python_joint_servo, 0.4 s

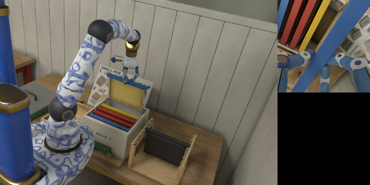R joints 23 22 29 92 -11 68 1, 524 -1 1098, 1 1 -100, 99 14 1, 20, tips 0 -25 146, 9 10 143, -12 10 143. Torso joints 573. Base. Camera -512 -637 1714, 77 41 -49, 53 -83 14
arm.servo_j([0.400, 0.382, 0.513, 1.613, -0.193, 1.188, 0.012])
arm.gripper.move(0.020)
arm.move_thumb(0.000, -0.025, 0.146)
arm.move_index(0.009, 0.010, 0.143)
arm.move_middle(-0.012, 0.010, 0.143)
torso.move(0.573)
base.move(0.000, 0.000, 0.000)

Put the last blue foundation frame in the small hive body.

arm.servo_j([0.418, 0.424, 0.551, 1.641, -0.234, 1.157, 0.042])
arm.gripper.move(0.005)
arm.move_thumb(0.000, -0.013, 0.142)
arm.move_index(0.005, -0.001, 0.139)
arm.move_middle(-0.010, 0.003, 0.141)
